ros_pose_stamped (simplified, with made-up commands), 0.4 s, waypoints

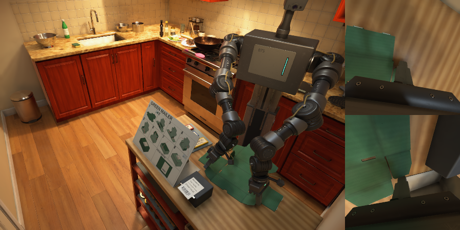R 615 -74 33, 30 -32 -90, 95 -2 32, 0. L 654 225 31, 17 27 -95, 98 -17 13, 0. Base. Camera 1358 215 924, -66 -47 -58, -59 81 3
right_pose: {position: {x: 0.6148, y: -0.0743, z: 0.0326}, orientation: {x: 0.715, y: 0.662, z: 0.002, w: 0.223}}
right_gripper: {position: 0.0000}
left_pose: {position: {x: 0.6537, y: 0.2251, z: 0.0308}, orientation: {x: -0.748, y: -0.644, z: -0.156, w: 0.046}}
left_gripper: {position: 0.0000}
base: {forward: 0.0000, left: 0.0000, turn_left: 0.000}

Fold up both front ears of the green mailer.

right_pose: {position: {x: 0.6144, y: -0.0693, z: 0.0361}, orientation: {x: 0.710, y: 0.665, z: -0.008, w: 0.233}}
right_gripper: {position: 0.0005}
left_pose: {position: {x: 0.6537, y: 0.2213, z: 0.0340}, orientation: {x: -0.747, y: -0.642, z: -0.166, w: 0.055}}
left_gripper: {position: 0.0001}
